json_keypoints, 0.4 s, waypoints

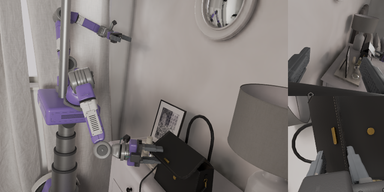R 188 -759 1049, 91 -42 -1, -1 0 -100, 42. L 382 95 1412, 38 -92 -11, -92 -38 -4, 94. Camera -352 -1485 1551, 49 82 -28, 87 -48 13
{"right": {"points": [78.9, -708.1, 1050.3, 188.0, -758.9, 1080.1, 187.3, -758.8, 1018.0]}, "left": {"points": [336.2, 204.8, 1425.3, 329.6, 73.0, 1409.7, 434.9, 116.6, 1413.8]}}

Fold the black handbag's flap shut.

{"right": {"points": [97.9, -707.2, 979.3, 201.6, -758.7, 1024.6, 209.4, -758.7, 960.0]}, "left": {"points": [336.3, 204.5, 1425.3, 329.7, 72.8, 1409.7, 435.0, 116.4, 1413.8]}}
